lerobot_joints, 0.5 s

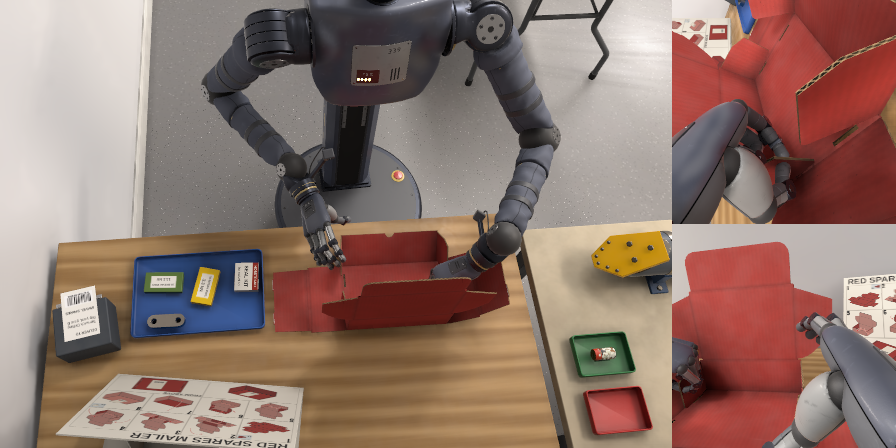R joints -25 26 -19 130 -20 -17 75, 416 -99 122, 55 65 -54, 81 -25 53, 96, tips 15 -36 106, 21 130 107, 4 130 108, -13 130 104, -30 124 84. L joints 31 33 -39 94 67 -63 -66, 542 116 35, 36 -2 -93, 1 100 -1, 0, tips 15 -36 106, 20 -50 107, 6 -46 60, -10 -43 56, -22 -42 51. Torso joints 699. Base. Camera 923 -246 1383, -40 9 -91, 14 99 4
{"right_j1.pos": -24.6, "right_j2.pos": 26.1, "right_j3.pos": -19.2, "right_j4.pos": 130.5, "right_j5.pos": -19.8, "right_j6.pos": -16.9, "right_j7.pos": 75.3, "right_grip.pos": 100, "right_thumb_x.pos": 14.8, "right_thumb_y.pos": -36.2, "right_thumb_z.pos": 106.2, "right_index_x.pos": 21.2, "right_index_y.pos": 129.9, "right_index_z.pos": 107.1, "right_middle_x.pos": 3.9, "right_middle_y.pos": 130.1, "right_middle_z.pos": 107.9, "right_ring_x.pos": -12.7, "right_ring_y.pos": 130.5, "right_ring_z.pos": 104.5, "right_little_x.pos": -30.4, "right_little_y.pos": 124.3, "right_little_z.pos": 84.3, "left_j1.pos": 31.2, "left_j2.pos": 32.6, "left_j3.pos": -39.4, "left_j4.pos": 94.1, "left_j5.pos": 66.7, "left_j6.pos": -62.9, "left_j7.pos": -66.1, "left_grip.pos": 0, "left_thumb_x.pos": 15.2, "left_thumb_y.pos": -35.6, "left_thumb_z.pos": 105.6, "left_index_x.pos": 19.5, "left_index_y.pos": -49.6, "left_index_z.pos": 106.9, "left_middle_x.pos": 6.4, "left_middle_y.pos": -46.0, "left_middle_z.pos": 60.1, "left_ring_x.pos": -10.3, "left_ring_y.pos": -43.1, "left_ring_z.pos": 56.0, "left_little_x.pos": -22.0, "left_little_y.pos": -41.5, "left_little_z.pos": 50.6, "t1.pos": 699.2, "forward.pos": 0.0, "left.pos": 0.0, "turn_left.pos": 0.0}

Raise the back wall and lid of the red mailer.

{"right_j1.pos": -22.5, "right_j2.pos": 21.7, "right_j3.pos": -18.6, "right_j4.pos": 120.2, "right_j5.pos": -20.5, "right_j6.pos": -9.8, "right_j7.pos": 75.2, "right_grip.pos": 100, "right_thumb_x.pos": 15.0, "right_thumb_y.pos": -35.8, "right_thumb_z.pos": 106.5, "right_index_x.pos": 21.3, "right_index_y.pos": 130.0, "right_index_z.pos": 107.1, "right_middle_x.pos": 4.0, "right_middle_y.pos": 130.4, "right_middle_z.pos": 107.6, "right_ring_x.pos": -12.6, "right_ring_y.pos": 130.6, "right_ring_z.pos": 104.4, "right_little_x.pos": -30.3, "right_little_y.pos": 125.0, "right_little_z.pos": 83.7, "left_j1.pos": 30.2, "left_j2.pos": 32.1, "left_j3.pos": -39.8, "left_j4.pos": 91.7, "left_j5.pos": 67.4, "left_j6.pos": -62.1, "left_j7.pos": -68.1, "left_grip.pos": 0, "left_thumb_x.pos": 19.8, "left_thumb_y.pos": -53.8, "left_thumb_z.pos": 96.1, "left_index_x.pos": 23.4, "left_index_y.pos": -34.6, "left_index_z.pos": 95.8, "left_middle_x.pos": 6.5, "left_middle_y.pos": -44.6, "left_middle_z.pos": 63.1, "left_ring_x.pos": -10.7, "left_ring_y.pos": -42.6, "left_ring_z.pos": 55.6, "left_little_x.pos": -21.6, "left_little_y.pos": -41.5, "left_little_z.pos": 50.6, "t1.pos": 698.1, "forward.pos": -0.1, "left.pos": 0.0, "turn_left.pos": 0.0}
